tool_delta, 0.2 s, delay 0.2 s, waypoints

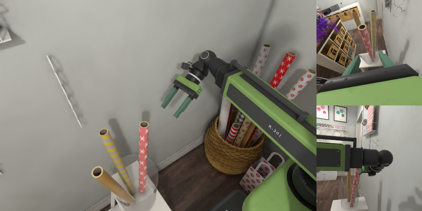R 39 660 572, -60 56 -57, -66 6 75, 64. Camera 1719, -1 74 67, 100 2 0

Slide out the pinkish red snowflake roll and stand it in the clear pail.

done
